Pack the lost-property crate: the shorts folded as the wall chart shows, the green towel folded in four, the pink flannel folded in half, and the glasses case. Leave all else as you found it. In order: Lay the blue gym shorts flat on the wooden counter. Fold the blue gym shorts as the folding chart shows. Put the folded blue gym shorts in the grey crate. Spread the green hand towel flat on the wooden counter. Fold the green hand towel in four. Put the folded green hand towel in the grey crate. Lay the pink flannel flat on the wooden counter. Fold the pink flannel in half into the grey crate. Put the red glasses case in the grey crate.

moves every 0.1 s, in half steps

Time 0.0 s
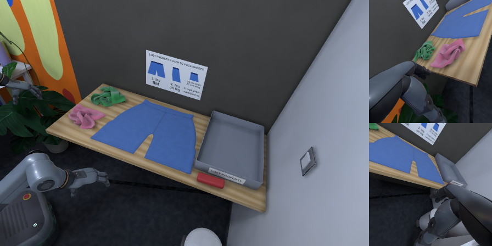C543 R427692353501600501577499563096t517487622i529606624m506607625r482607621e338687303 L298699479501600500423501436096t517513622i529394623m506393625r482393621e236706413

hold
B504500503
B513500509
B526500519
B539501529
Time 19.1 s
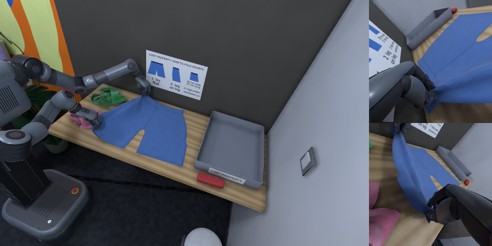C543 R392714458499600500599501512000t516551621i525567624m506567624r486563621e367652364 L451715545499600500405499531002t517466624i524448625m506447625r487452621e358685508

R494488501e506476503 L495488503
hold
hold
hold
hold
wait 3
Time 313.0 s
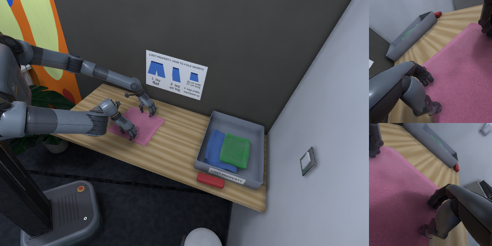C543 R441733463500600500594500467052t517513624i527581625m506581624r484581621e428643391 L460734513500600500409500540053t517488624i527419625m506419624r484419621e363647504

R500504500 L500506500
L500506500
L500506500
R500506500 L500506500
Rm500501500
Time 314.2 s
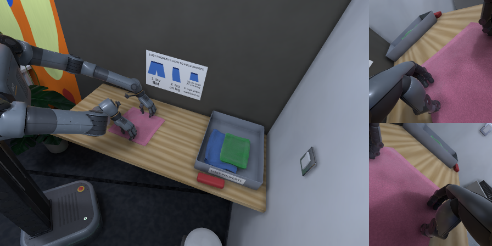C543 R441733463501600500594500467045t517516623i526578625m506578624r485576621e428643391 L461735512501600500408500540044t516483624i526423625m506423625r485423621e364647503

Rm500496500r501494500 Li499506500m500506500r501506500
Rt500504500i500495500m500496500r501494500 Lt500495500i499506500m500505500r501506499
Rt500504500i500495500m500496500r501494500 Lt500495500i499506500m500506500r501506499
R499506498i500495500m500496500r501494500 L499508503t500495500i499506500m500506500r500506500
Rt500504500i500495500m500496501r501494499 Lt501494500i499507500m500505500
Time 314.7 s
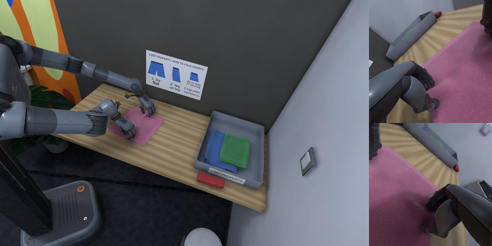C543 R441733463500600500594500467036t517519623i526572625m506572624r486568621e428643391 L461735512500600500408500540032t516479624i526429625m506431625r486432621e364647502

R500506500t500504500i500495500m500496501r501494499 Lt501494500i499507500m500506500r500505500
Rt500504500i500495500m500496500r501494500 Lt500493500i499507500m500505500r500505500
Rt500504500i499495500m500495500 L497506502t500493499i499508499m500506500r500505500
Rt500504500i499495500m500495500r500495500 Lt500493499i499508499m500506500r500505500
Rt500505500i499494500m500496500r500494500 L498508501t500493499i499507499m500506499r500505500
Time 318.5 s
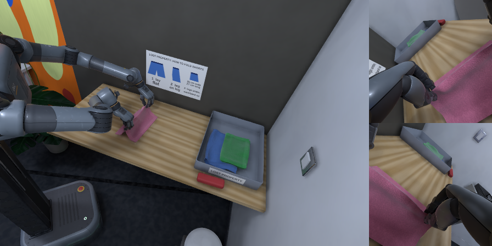C543 R441714463500600500594500467002t516535624i524551625m506555625r487548621e434634388 L461716512500600500409500540001t516465624i524449624m506448625r487452621e357640512

R500456500e510480497 L499454498
R503456501e510478497 L500456500
R503456501 L503456501
R504458500 L503456498
R505456501 L504456500
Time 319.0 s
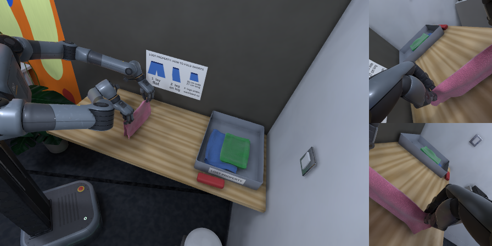C543 R442702463500600500594500467002t516535624i524551625m506555625r487548621e437629386 L461704513500600500409500541001t516465624i524449624m506448625r487452621e355635515

R504456500 L504456500
R507456500 L504456500e501476509
R509456499 L507456500
R509458499e507476496 L509456499
R509458499e507472496 L509454499
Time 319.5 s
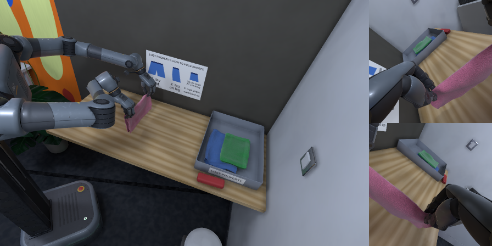C543 R444690463500600500594500467002t516535624i524551625m506555625r487548621e439623384 L463692513500600500409500541001t516465624i524449624m506448625r487452621e355629517

R510456501 L509456499
R510456501 L509456499
R512456500 L510456501
R513456499e506464494 L512456500
R512458497e505450497 L513458499
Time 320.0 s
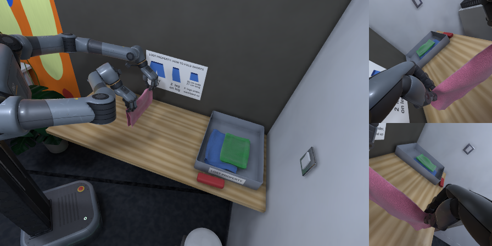C543 R446679463500600500594500467002t516535624i524551625m506555625r487548621e441616383 L466681513500600500409500541001t516465624i524449624m506448625r487452621e357625517

R512460500e503460498 L511460498
R509466499e503478501 L509466499
R507474500e502486499 L507474500
R507482500 L507480500
R503492498 L502492499
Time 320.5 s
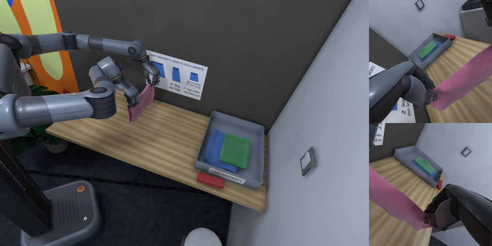C543 R449671463500600500594500467002t516535624i524551625m506555625r487548621e442609383 L468673513500600500409500541001t516465624i524449624m506448625r487452621e359621517

hold
hold
hold
hold
hold
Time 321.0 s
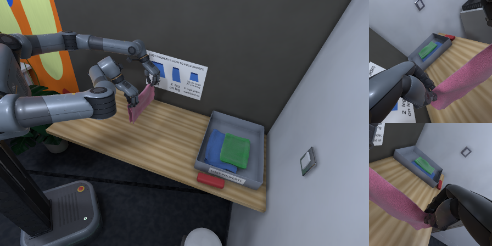C543 R449671463500600500594500466002t516535624i524551625m506555625r487548621e442609382 L468673513500600500409500541001t516465624i524449624m506448625r487452621e359621517

hold
hold
hold
hold
hold
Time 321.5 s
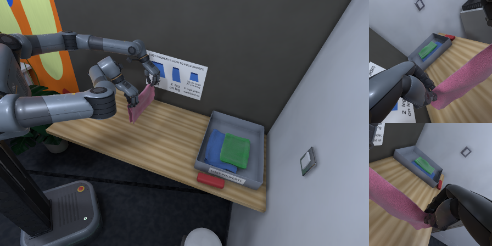C543 R449671463500600500594500466002t516535624i524551625m506555625r487548621e442609382 L468673513500600500409500541001t516465624i524449624m506448625r487452621e359621517

hold
hold
hold
hold
hold
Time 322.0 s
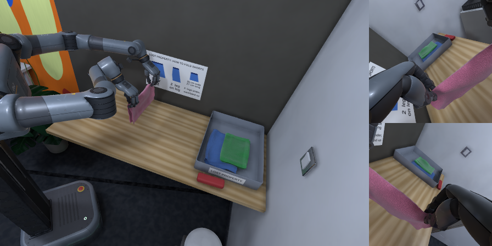C543 R449671463500600500594500466002t516535624i524551625m506555625r487548621e442609382 L468673513500600500409500541001t516465624i524449624m506448625r487452621e359621517

B500500498
B501500492
B502500480
L502500496 B502500467
B503500456
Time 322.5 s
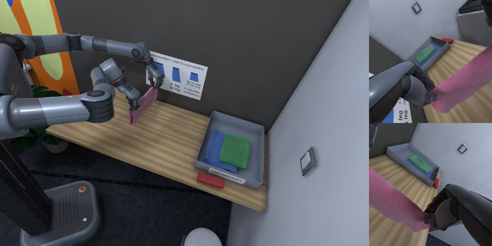C543 R454671456500600500592500460002t516535624i524551625m506555625r487548621e441609377 L476673504500600499412500547001t516465624i524448624m506448625r487452621e366621515

R503500494 B504500447
L502498496 B505500439
L501500497 B505500432
L501500497 B505500427
R499498498500502500500 B505499423
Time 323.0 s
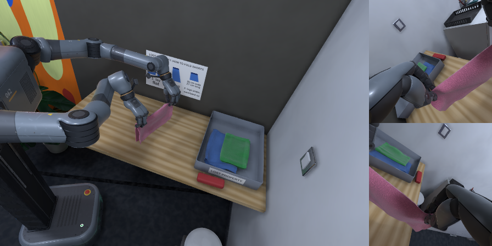C543 R466671428500600500581500442001t515535624i524551625m506556625r487548621e437609352 L499673470500600500424500564001t517465624i524448624m506448625r487453621e395621504

B506499421
B506499420
B506499422
R500500500 B506499425
B506500430
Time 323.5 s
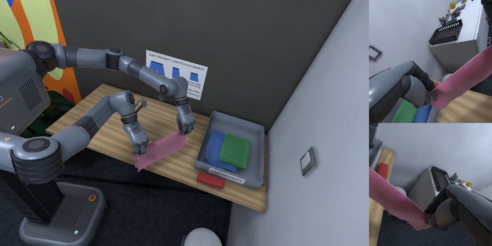C543 R473671384500600500558500419001t514535624i524551625m506556625r487548621e423609324 L517673414500600500448500585000t517465624i524448624m506448625r487453621e427621481

Rm500486493 L498498501499500498500 B505500437
B504500445
B503500454
R498498504 L499498505 B502500465
B502500476
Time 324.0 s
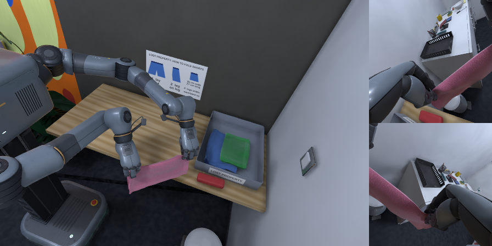C543 R470671359500600500543500410001t514535624i524550625m506556625r487548621e409609308 L519673381500600500464500593000t517465624i524448624m506448625r487453621e444621462

L499500505 B501500488
R501500506 L501500506 B502500497
L500500504 B506500504
B514500508
B521500512
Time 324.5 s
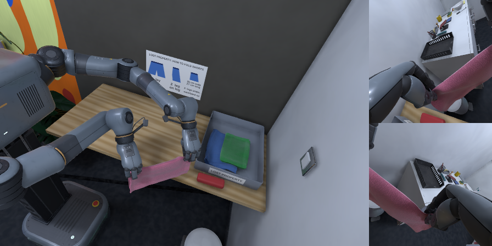C543 R473670359501600500543500410001t514535624i524550625m506556625r487548621e411609307 L522672380501600499464501593000t517465624i524448624m506448625r487453621e447621460

B528500515
B535500519
B541501522
R503500501501498502500 L502500503 B546501525
B551501526
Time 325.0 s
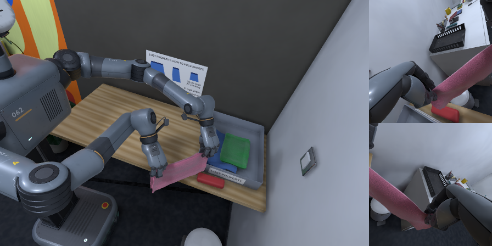C543 R494671362500600500549500413001t514535624i524550625m506556625r487548621e436609306 L541673387500600500457501590000t517465624i524448624m506448625r487453621e461621462

R501500502500500500500 B555501527
B558502530
B561502532
B564502532
B565502531
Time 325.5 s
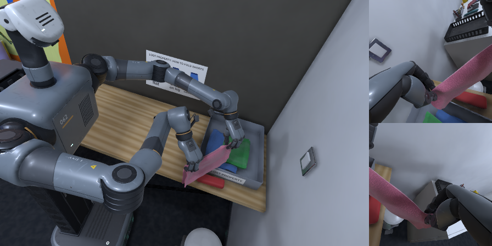C543 R531671373500600500560500420001t514535624i524551625m506556625r487548621e476609310 L575673404500600500446501584000t517465624i524448624m506448625r487453621e484621467

B564502532
B564502532
B563502532
B560502531
B557502529
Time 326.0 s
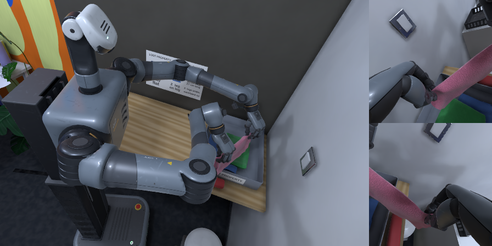C543 R562671386500600500568500427001t515535624i524551625m506556625r487547621e519609318 L602673422500600500437500578000t516465624i524448624m506448625r487453621e507621475

B554502526
R497498499 B549501523
B544501521
B538501519
B532501517
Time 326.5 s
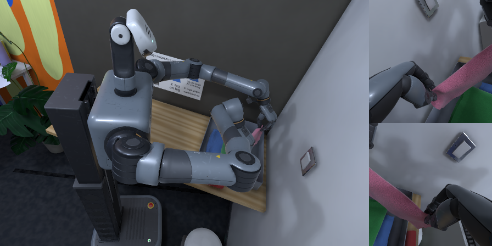C543 R589671401500600500575501434001t515535624i524551625m506556625r487547621e549609328 L625673440500600500430500572000t516465624i524448624m506448625r487453621e523621483

L497498499 B525501512
R495498499 B518500508
B511500504
hold
R496496498
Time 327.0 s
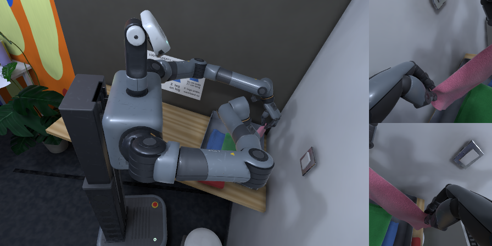C543 R595671404500600500576500435001t515535624i524551625m506556625r487547621e559609331 L631673443500600500429500570000t516465624i524448624m506448625r487453621e529622486

hold
hold
hold
hold
hold
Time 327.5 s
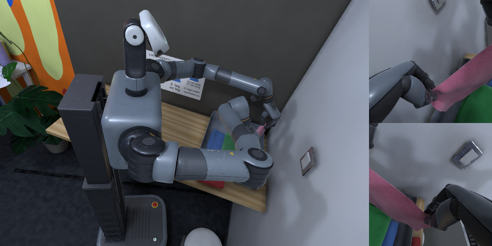C543 R595671404500600500576500435001t515535624i524551625m506556625r487547621e559609331 L630673444500600500429500570000t516465624i524448624m506448625r487453621e529621486

hold
hold
hold
hold
hold
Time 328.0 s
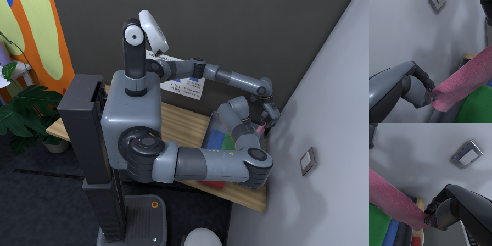C543 R595671404500600500576500435001t515535624i524551625m506556625r487547621e559609331 L630673444500600500429501570000t516465624i524448624m506448625r487453621e529621486

hold
hold
hold
hold
hold
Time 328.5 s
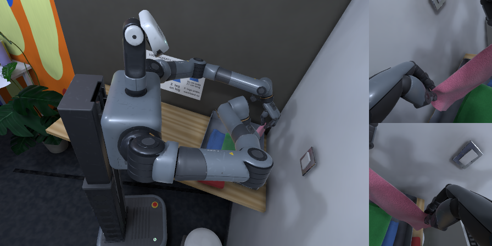C543 R595671404500600500576500435001t515535624i524551625m506556625r487547621e559609331 L630673444500600500429501570000t516465624i524448624m506448625r487453621e529621486

hold
hold
hold
hold
hold
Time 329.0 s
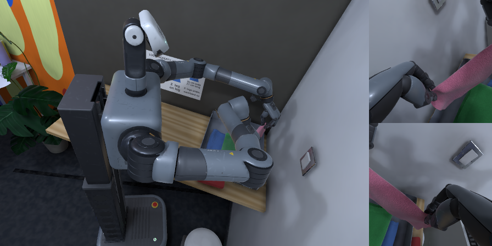C543 R595671404500600500576500435001t515535624i524551625m506556625r487547621e559609331 L630673444500600500429501570000t516465624i524448624m506448625r487453621e529621486

hold
hold
hold
hold
hold
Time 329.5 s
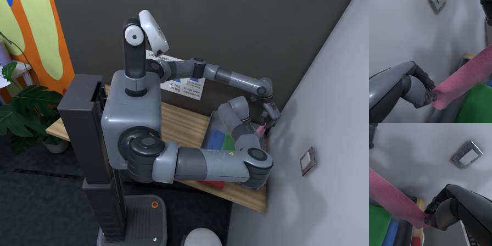C543 R595671404500600500576500435001t515535624i524551625m506556625r487547621e559609331 L630673444500600500429501570000t516465624i524448624m506448625r487453621e529621486

hold
hold
hold
hold
hold
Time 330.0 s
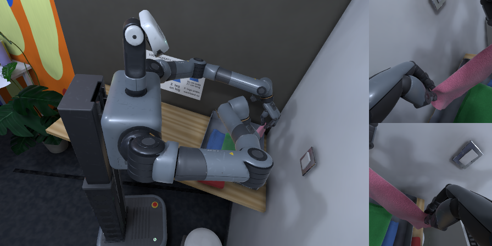C543 R595671404500600500576500435001t515535624i524551625m506556625r487547621e559609331 L630673444500600500429501570000t516465624i524448624m506448625r487453621e529621486

hold
hold
hold
hold
hold
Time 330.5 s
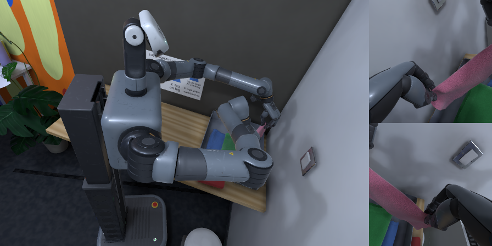C543 R595671404500600500576500435001t515535624i524551625m506556625r487547621e559609331 L630673444500600500429501570000t516465624i524448624m506448625r487453621e529621486

hold
hold
hold
hold
R504500502500498500500 L500500504500498500500
R509502504500494500500 L500502512500494500500
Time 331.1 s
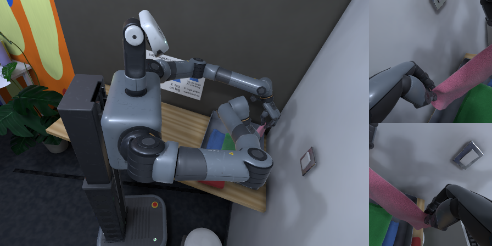C543 R595671404500600500577500436001t515535624i524551625m506556625r487547621e559609331 L630673444500600500428501569000t516465624i524448624m506448625r487453621e529622486

R516506507499490498500 L501504521499490498500
R519508509499488498500 L501506525499488498500
R524510514499486498500 L501508530499486498500
R527512514499484498500 L500510532499484498500
R529514513498482497500 L501514534499482498500
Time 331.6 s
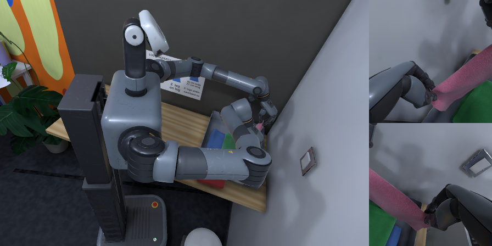C543 R602674407501600499584498447001t515535624i524551625m506556625r487547621e559610333 L631675452502600499420502559000t516465624i524448624m506448625r487453621e526622489

R528518516498482497500 L501516534499482498500
R528520516499482498500 L500518532499482498500
R527522514501482497500 L499522531499484498500
R524524514501484497500 L499526526499486498500
R523526512501486497500 L500526523499486498500
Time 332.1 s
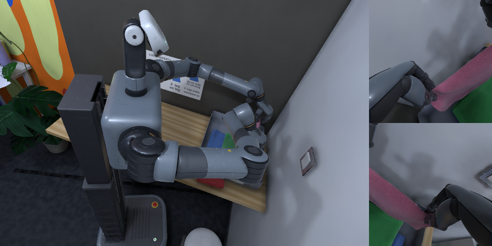C543 R608679411503600498591496459001t515535624i524551625m506556625r487547621e559612336 L631681460503600498412504547000t516465624i524449624m506448625r487453621e522625492

R521528511499488498500 L500528523501486497500
R521530511499490498500e497508515 L501530521501488497500
R516528511502490499500 L499530517499490498500
R514526508502490499500 L501526513499492498500
R509522504 L501520509500494500500
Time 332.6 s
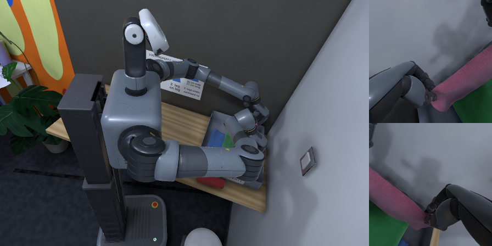C543 R614687414504600498595495469001t515535624i524551625m506556625r487547621e559615339 L631689465505600498407505537000t516465624i524449624m506448625r487452621e520627493

R505514501499496498500 L500514504500494500500
R503506501
R500502500502498499500
hold
hold
